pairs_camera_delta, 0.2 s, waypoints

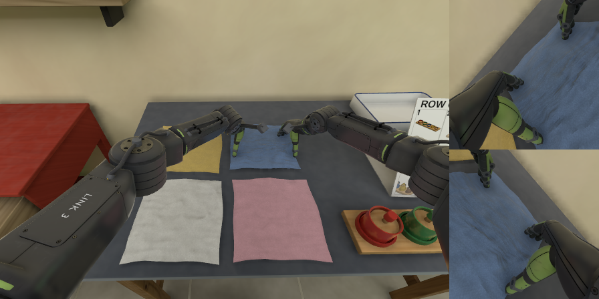R 243 -23 798, 0 69 73, -28 -70 66, 96, tips 15 -12 123, 21 106 124, 4 106 125, -13 107 122, -28 103 103. L 51 -25 800, 1 68 73, -25 71 -66, 96, tips 15 12 123, 21 -106 124, 4 -106 125, -12 -107 122, -28 -104 102. Base. Head 0 46. Camera 574, 0 -69 -72

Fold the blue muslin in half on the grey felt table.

R: position x=+0 y=+1 z=+1 rotation rx=-0.3 ry=-0.5 rz=+0.0 grip=-18 thumb thumb_x=+0 thumb_y=+16 thumb_z=+1 index index_x=+0 index_y=-16 index_z=+1 middle middle_x=+0 middle_y=-12 middle_z=+0 ring ring_x=+0 ring_y=-12 ring_z=+0 little little_x=+0 little_y=-10 little_z=+5 | L: position x=+0 y=+2 z=+2 rotation rx=-0.6 ry=+0.1 rz=+0.4 grip=-17 thumb thumb_x=+0 thumb_y=-17 thumb_z=+1 index index_x=+0 index_y=+12 index_z=+1 middle middle_x=+0 middle_y=+11 middle_z=+0 ring ring_x=+0 ring_y=+12 ring_z=+0 little little_x=+1 little_y=+9 little_z=+5 | base forward=+0 left=+0 turn_left=+0.0
